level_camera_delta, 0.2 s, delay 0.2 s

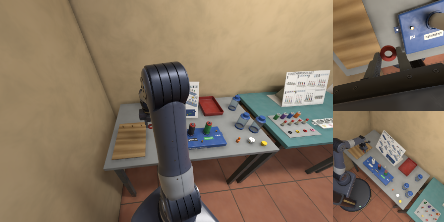R -97 567 497, 0 100 -1, 99 0 11, 35. Base. Camera 731, 0 67 74, 100 0 0

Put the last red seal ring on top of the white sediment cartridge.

R598490514500500499465 B500500500
